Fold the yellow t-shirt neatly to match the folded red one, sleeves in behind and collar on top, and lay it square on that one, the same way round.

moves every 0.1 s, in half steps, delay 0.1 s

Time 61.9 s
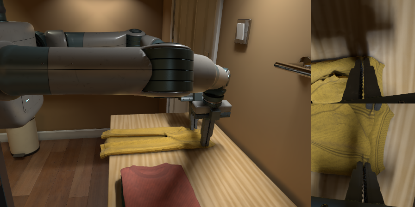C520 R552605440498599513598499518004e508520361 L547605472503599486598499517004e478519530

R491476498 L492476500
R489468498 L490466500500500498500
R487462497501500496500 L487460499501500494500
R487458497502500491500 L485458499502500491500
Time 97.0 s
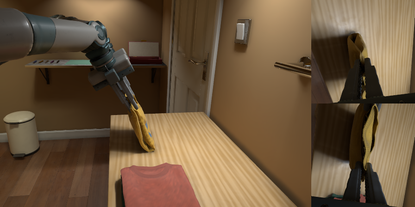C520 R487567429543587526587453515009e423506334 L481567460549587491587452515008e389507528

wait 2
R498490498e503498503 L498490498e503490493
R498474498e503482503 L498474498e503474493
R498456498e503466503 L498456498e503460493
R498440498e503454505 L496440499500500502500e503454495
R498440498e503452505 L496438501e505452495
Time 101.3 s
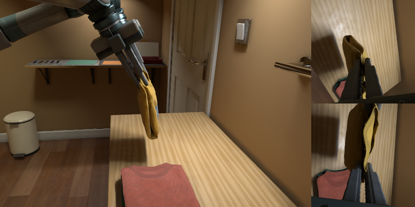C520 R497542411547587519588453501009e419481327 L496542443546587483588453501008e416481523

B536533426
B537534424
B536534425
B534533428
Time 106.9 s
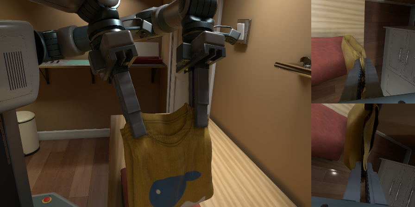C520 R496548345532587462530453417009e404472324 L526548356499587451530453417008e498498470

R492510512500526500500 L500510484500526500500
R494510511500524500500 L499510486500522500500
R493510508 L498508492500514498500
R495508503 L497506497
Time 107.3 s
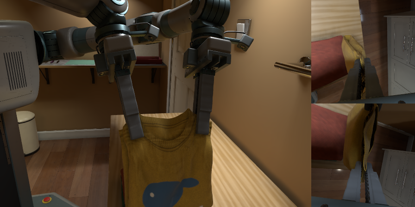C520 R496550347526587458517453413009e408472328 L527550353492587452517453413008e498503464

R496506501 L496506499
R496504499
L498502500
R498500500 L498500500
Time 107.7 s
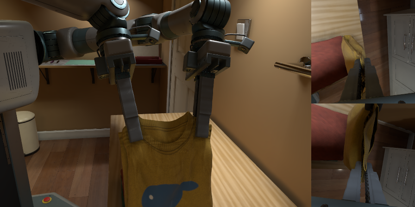C520 R495551347525587458516453413009e409473329 L526551352491587452515453413008e498504463

L498500500500502500500
hold
R498498500
L496496501500500500500
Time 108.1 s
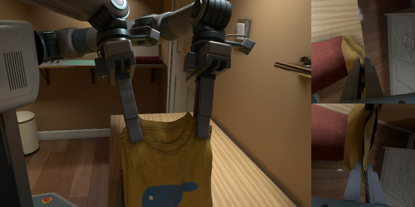C520 R495551347525587458516453413009e409473329 L526552352491587452515453413008e498504462

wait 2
R497504503498502500500 L497504505498500500500
R495512505 L497512507
R494518511496502499500 L497518513496500499500e508512519
R495520515 L496518517494500499500
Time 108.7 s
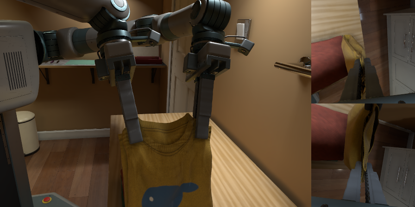C520 R495552347525587457515453413009e410473329 L526552353491587451515453413008e498505464

R495520522493500497500 L495518522494500499500
R493520526493500497500 L493520526494500499500
R492520530492500500500 L492522530494500499500
R493522532492500500500 L491522533491500498500
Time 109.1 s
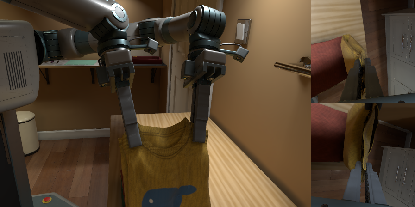C520 R495556351526585454515450415009e413474332 L526556356491585448515450415008e500507470

R491522535492500500500 L492522537491500498500
R492524539491500498500 L490522537491500498500
R490524539491500498500 L490524539492502500500
R491526541491500498500 L490526539492502500500
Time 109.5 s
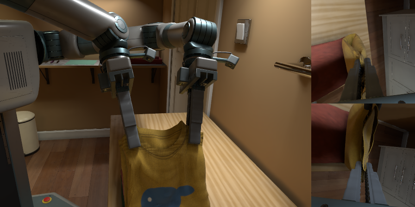C520 R494560356526582450514445418009e417475337 L525560362493582444515445418008e503511481

R490526539491500498500 L491526541491500498500e506520554
R490528539491500498500e530512543 L491526541491500498500
R490528539491500498500e530512545 L491528541491500498500
R490528539491500498500 L490530539491502498500
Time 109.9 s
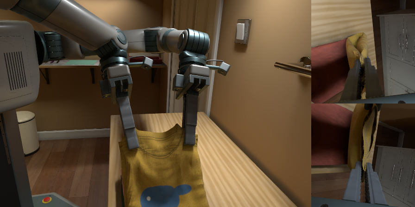C520 R492566364527579445514441421009e421476344 L523565369493579440514441421008e504514492

R492530539491500498500 L490530537489502498500
R492532537492500500500 L491530535490500500500
R491532533492500500500 L491530533492500500500
R492532530491500498500 L491532533491500498500
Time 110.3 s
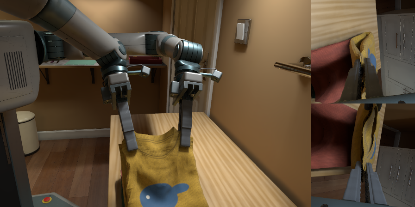C520 R491571370528576441513436424009e426478352 L522571376494576435513436424008e503519502

R492532528491500498500 L490532529491500498500
R493530526491500498500 L491532526491500498500
R493530524494500499500 L493530524494500499500
R495530522494500499500 L494530520494500499500
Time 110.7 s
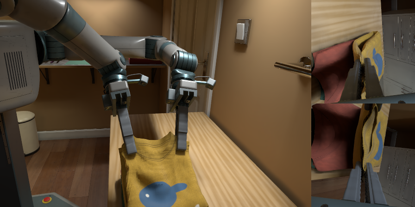C520 R490577376528572437513432428009e431482358 L521577381495572431513432428008e503524510

R493528516494500499500 L496526517493500497500
R495524515493500497500e518536517 L493524514493500497500
R494520511e516540507 L495520513
R494518510498500498500e515540501 L496518509496500499500
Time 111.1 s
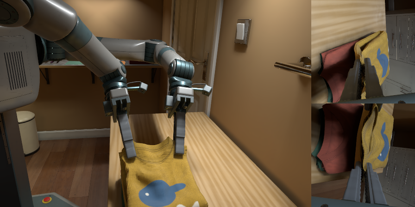C520 R490582379529570434512429430009e434487363 L521582385495570428513429430008e502529515

R497510505498500498500e510528500 L497510505
hold
hold
hold
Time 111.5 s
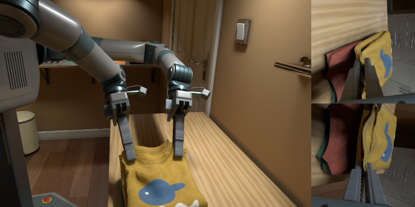C520 R490585380529568433512428432009e436491363 L521585386495568427512428432008e501530517

hold
hold
L496498499
R495498497 L495498497
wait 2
R498498498 L498496498
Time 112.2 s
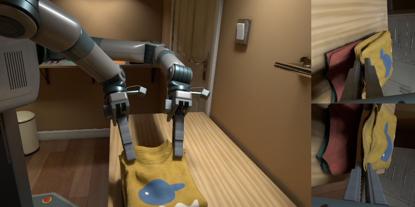C520 R489585380529568433512428432009e436492363 L520585386495568427512428432008e501531517

hold
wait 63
R496500501498500500500 L496500501
R497504505 L497504503498502498500
R495506507496500501500 L497506505
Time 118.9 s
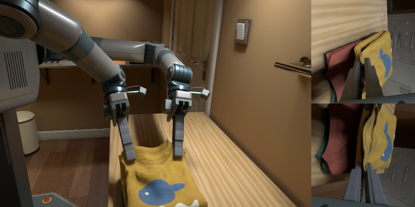C520 R489585380529568433512428432009e436492363 L520585386495568427512428432008e501530517

R495508507 L497508507496502499500
R495508507496500499500 L497506507496500499500
R495510505496500499500 L495508507496500499500
R495510505496500499500 L495508507496500499500
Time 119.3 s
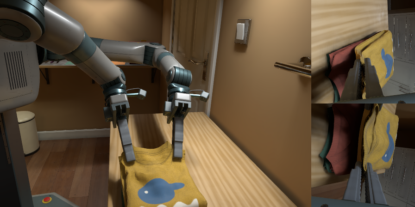C520 R489587382529567431512426433009e437493365 L520587387495567426511426433008e500532518

R497510505496500499500 L495510505496500499500
R497508505 L497510505496500499500
R497508505496500499500 L497510505496500499500
R495510505496500499500 L497510505496500499500
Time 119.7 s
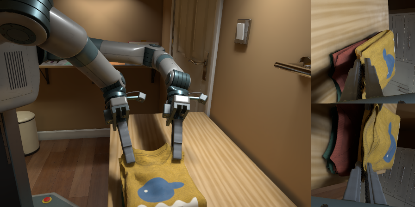C520 R489589383529565430512425435009e438495368 L520589388495565424511425435008e500534520

R495510505496500499500 L495510505496500499500
R495510505496500499500 L495508505496500499500
R497510503e507524505 L495508503496500499500e499508504
R497510503496500499500e506528501 L497510503496500499500
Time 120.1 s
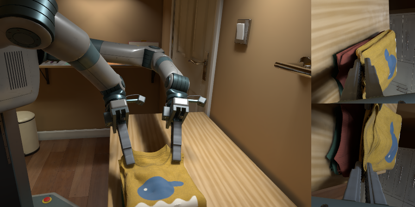C520 R489591384530563428511423437009e439497370 L520591389496563422511423437008e499536522

R497510503e508536498 L496510501496500499500
R497510503496500499500e506530499 L497510503496500499500
R497508503e506528499 L496506501
Re504518501
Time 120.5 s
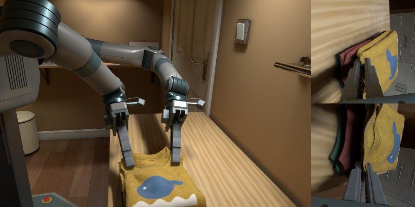C520 R488593384530561427511422439009e440502370 L520593390496561421511421439008e498538523

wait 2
R498498498
hold
L498498500
R500498500
R502498500 L502498500
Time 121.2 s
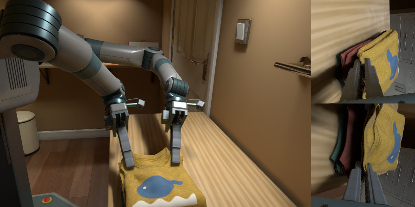C520 R488593384530561426511421439009e440503370 L520593390496561421511421439008e498538524

R502494498 L502494498
R501490494500500500511 L501490494500500500512
R500486490 L500486490
R499482488500500500516 L499482486500500500517
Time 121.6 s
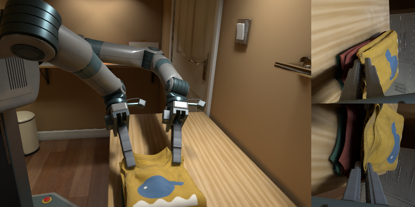C520 R489593384530561426511421439020e440503370 L520593389496561421511421439020e498538523

R499482488 L499480488
R500482490500500498515 L498480490500500500514
R497484497 L497484497
R497488505500500500506 L497488505500500500506
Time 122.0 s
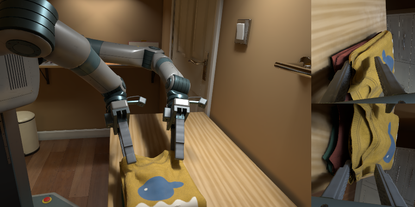C520 R489590382530561426511421439051e439501368 L521590387496561421511421439051e499537522

R495492513 L495492513
R494494520500500500500 L494494520
R493496524 L493496524
R493498526 L492498528
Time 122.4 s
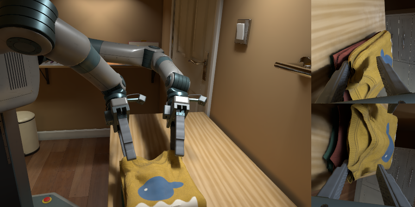C520 R489589384530561426511421439057e439500369 L520589389496561421511421439057e499537524

R492498528 L492498530
R493496532 L490496531
R491494535 L491492533
R491490533 L493488532
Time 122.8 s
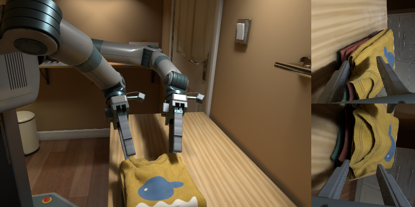C520 R488589389530561426511421440057e440501373 L519589394496560420511421439057e497537528

R492480528506500501500 L492480530506500501500
R493472524513500501500 L493472524513500501500e501468506
R494464520519500502500 L494464518519500502500e508456490
R495462515521500504500 L493460514521500502500
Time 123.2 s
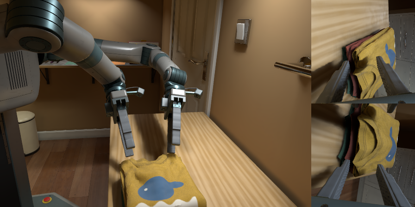C520 R487586394530563428511423437057e440499375 L519586400496563422511423437057e496534533

R496458511521500504500 L494458511521500504500
R496456509521500504500 L496456509521500504500
R495456507521500502500 L495456507521500504500
R495458505521500502500 L495456505521500504500
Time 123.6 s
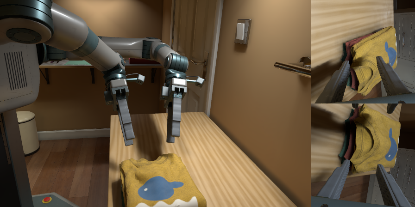C520 R487579397528572437513432428057e438494368 L518579402494572431513432428057e497526530

R497458503521500502500 L497456505521500504500
R497456503519500504500 L497456503521500504500
R498456502519500504500 L497456503521500504500
R498458500519500504500 L496456501521500502500e509454457
